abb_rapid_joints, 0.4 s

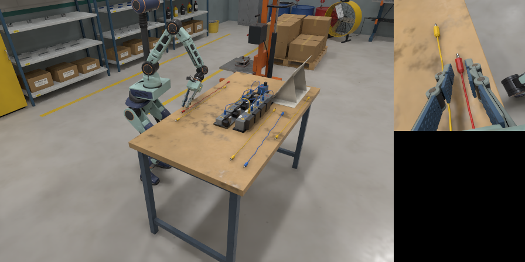R joints -9 30 0 123 -52 62 -29, 380 -138 47, -16 -73 -67, -98 21 1, 24. Torso joints 280. Base. Camera 1185 -1739 944, -35 77 -53, 92 40 -2
MoveAbsJ [-9.3,29.8,0.1,123.0,-51.5,62.1,-29.2], vmax, fine, tool0;
g_MoveTo 24.0;
Set_torso [279.6];
Set_base [0.0,0.0,0.0];

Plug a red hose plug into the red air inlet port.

MoveAbsJ [-8.3,32.2,-1.2,124.0,-54.0,58.6,-26.8], vmax, fine, tool0;
